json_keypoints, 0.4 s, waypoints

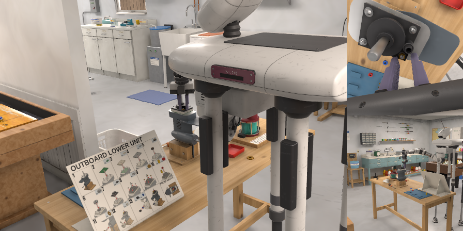R 709 -263 280, 0 0 -100, -78 -63 0, 22. Base. Camera -610 892 858, 73 -60 -33, -65 -75 -7
{"arm": {"points": [708.7, -262.8, 399.6, 724.8, -249.5, 279.6, 692.4, -275.6, 279.6]}, "base": [0.0, 0.0, 0.000]}

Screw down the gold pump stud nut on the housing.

{"arm": {"points": [711.0, -258.4, 398.9, 724.2, -247.8, 278.9, 697.9, -268.8, 278.9]}, "base": [0.0, -0.1, 0.000]}
